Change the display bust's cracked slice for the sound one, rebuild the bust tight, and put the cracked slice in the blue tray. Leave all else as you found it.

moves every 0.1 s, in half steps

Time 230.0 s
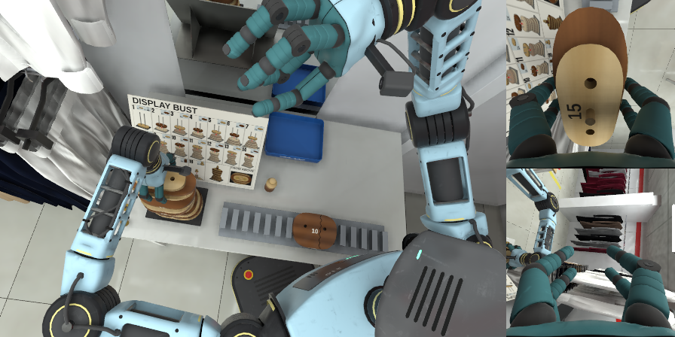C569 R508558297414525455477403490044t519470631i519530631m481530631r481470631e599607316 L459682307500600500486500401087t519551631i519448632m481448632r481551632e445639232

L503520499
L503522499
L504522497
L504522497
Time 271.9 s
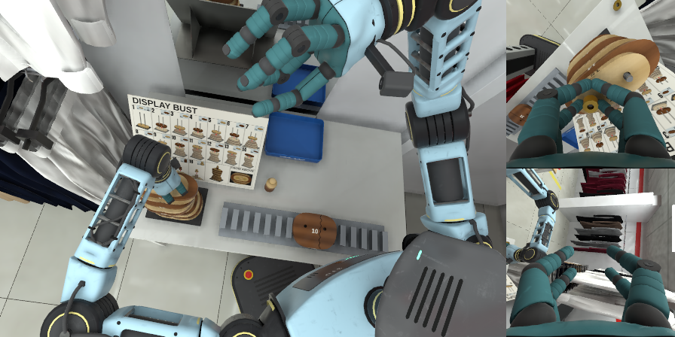C569 R508558297414525455477403490044t519470631i519530631m481530631r481470631e599607316 L465682302500600500435500576000t519507627i519495626m481483630r481517630e444640229

hold
hold
Lm500520491
L504498497500496500500t500501500i500500499m500514494r500486494
L505498496500484500500t500510503i500489504m500502499r500498499
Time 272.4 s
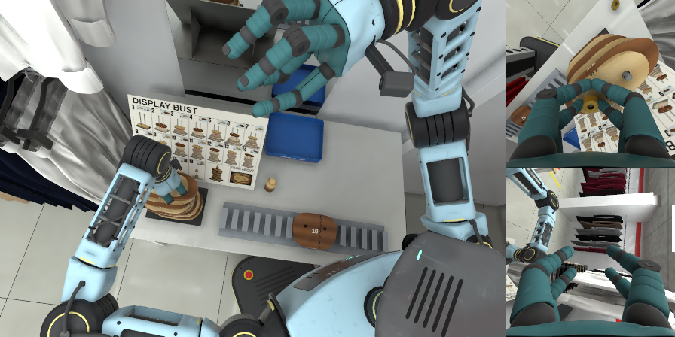C569 R508558297414525455477403490044t519470631i519530631m481530631r481470631e599607316 L465682302500600500435500576000t519508627i519494626m481483630r481517630e444640229

L507498495500468500500t500516504i500482505m500494501r500506501
L512498491500428500500i500483505m500493501r500507501
L517498489500388500500m500493501r500507501
L524498490500358500500t500503500m500496500r500504500e503494499
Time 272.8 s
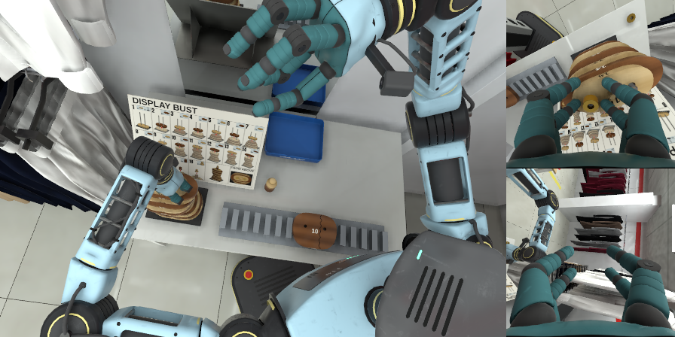C569 R508558297414525455477403490044t519470631i519530631m481530631r481470631e599607316 L467682301500600500410500543029t519523631i519478631m481476631r481524631e444640229

L527498492500344500500m500499500r500501500
L527498497500340500500t500501500
L526500503501338498500i500499500
L525500509501338498500
